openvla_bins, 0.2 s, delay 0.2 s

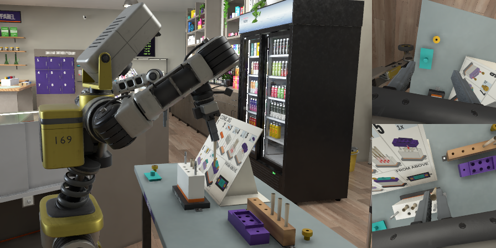R 95 42 1208, 28 94 22, 24 15 -96, 11. L -134 1 1583, -1 99 16, 97 -3 24, 72. Base. Camera 479, 1 -99 -16

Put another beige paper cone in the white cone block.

102 118 151 128 128 128 23 128 128 128 128 128 128 167 128 128 128
